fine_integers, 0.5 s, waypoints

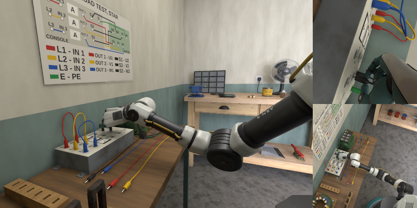R 679 -493 91, 60 -66 -46, 74 67 2, 4, tips 16 34 106, 18 60 108, 7 45 63, -10 43 56, -22 42 51. Base. Camera 291 123 306, 25 -95 -17, -97 -25 -2
67868,-49270,9143,8596,18953,-4975,374,1570,3376,10571,1845,5961,10792,668,4538,6291,-981,4298,5623,-2174,4179,5118,0,0,0

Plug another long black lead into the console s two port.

67654,-49194,10912,8820,19788,-4939,0,1770,3776,10671,1946,5146,10723,568,4338,7391,-981,3998,6623,-2074,3879,5918,-6,3,1
